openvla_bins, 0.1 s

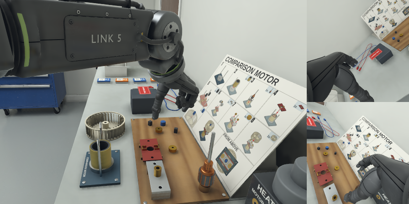R 37 18 479, -16 84 52, 77 -22 60, 68, tips 13 -1 104, 20 80 106, 5 80 105, -8 34 55, -18 33 50. L -266 -300 908, -4 92 40, -99 3 -16, 81, tips 13 10 103, 18 -89 104, 3 -90 105, -11 -90 102, -24 -88 86. Base. Camera 1266, 4 -92 -40

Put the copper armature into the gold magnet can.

144 125 122 132 127 130 215 128 128 128 128 128 128 128 128 128 128 128 128 128 128 128 128 128 128 128 128 128 255 128 128 128 128 128 128 128 128 128 128 128 128 128 128 128 128 128 128
